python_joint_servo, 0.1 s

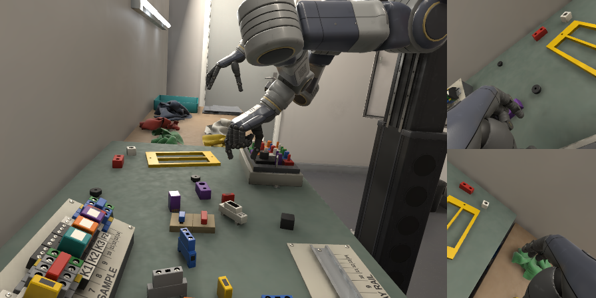R joints 92 52 -60 122 60 -95 7, 381 -371 1075, 0 0 -100, 100 0 0, 96, tips 15 -12 123, 21 106 124, 4 106 125, -13 107 122, -28 104 102. L joints 13 80 -116 120 37 -93 124, 353 33 941, 0 0 -100, -99 -13 1, 29, tips 15 -16 124, 16 -77 126, 6 -43 74, -10 -40 66, -21 -39 59. Torso joints 649. Base. Camera 470 817 1179, -8 -96 -28, -99 6 8
right.servo_j([1.612, 0.914, -1.040, 2.131, 1.049, -1.658, 0.130])
right.gripper.move(0.096)
right.move_thumb(0.015, -0.012, 0.123)
right.move_index(0.021, 0.106, 0.124)
right.move_middle(0.004, 0.106, 0.125)
right.move_ring(-0.013, 0.107, 0.122)
right.move_little(-0.028, 0.104, 0.102)
left.servo_j([0.229, 1.404, -2.020, 2.099, 0.639, -1.629, 2.164])
left.gripper.move(0.029)
left.move_thumb(0.015, -0.016, 0.124)
left.move_index(0.016, -0.077, 0.126)
left.move_middle(0.006, -0.043, 0.074)
left.move_ring(-0.010, -0.040, 0.066)
left.move_little(-0.021, -0.039, 0.059)
torso.move(0.649)
base.move(0.000, 0.000, 0.000)

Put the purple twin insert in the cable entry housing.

right.servo_j([1.609, 0.919, -1.036, 2.130, 1.053, -1.661, 0.133])
left.servo_j([0.348, 1.439, -2.057, 2.037, 0.624, -1.503, 2.093])
left.gripper.move(0.028)
left.move_thumb(0.015, -0.017, 0.124)
left.move_index(0.015, -0.077, 0.126)
torso.move(0.647)
